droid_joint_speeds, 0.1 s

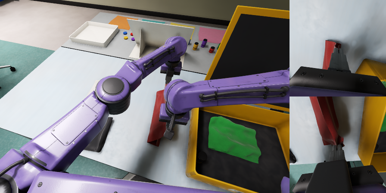R joints 118 35 67 130 -52 -85 117, 340 -72 150, 1 -1 -100, -7 -100 1, 2. L joints 89 -21 82 18 -50 -105 -112, 610 -71 121, 0 0 -100, -7 -100 0, 2. Torso joints 677. Base. Head 6 54. Camera 123 7 643, 58 6 -81, 10 -100 0

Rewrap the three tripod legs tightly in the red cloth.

[0.03, -0.07, -0.18, 0.04, -0.08, -0.11, 0.03, 1.00, 0.03, 0.36, -0.11, 0.77, -0.22, 0.54, 0.15, 0.96, 0.000, 0.000, 0.000, 0.00, 0.00, 0.00]
